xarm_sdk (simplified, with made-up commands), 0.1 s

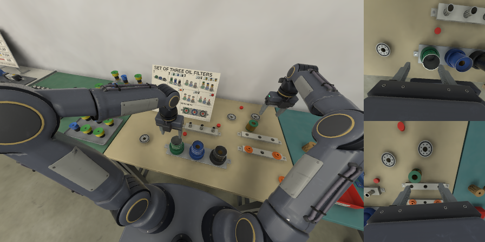R 596 -319 152, 0 0 -100, 10 -100 0, 74. L 348 150 138, 0 -1 -100, -1 -100 1, 74. Base. Camera 47 19 621, 62 16 -77, 25 -97 0
right.set_servo_cartesian([596.4, -318.7, 152.0, -179.8, 0.0, 5.6])
right.set_gripper_position(569)
left.set_servo_cartesian([348.4, 149.7, 137.9, 179.7, -0.1, -0.4])
left.set_gripper_position(569)
base.move(0.0, 0.0, 0.0)

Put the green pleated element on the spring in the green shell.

right.set_servo_cartesian([596.1, -309.9, 142.2, -179.8, 0.0, 5.6])
left.set_servo_cartesian([350.1, 209.6, 142.4, 180.1, 0.0, 0.1])
left.set_gripper_position(592)
base.move(0.1, 0.1, 0.0)
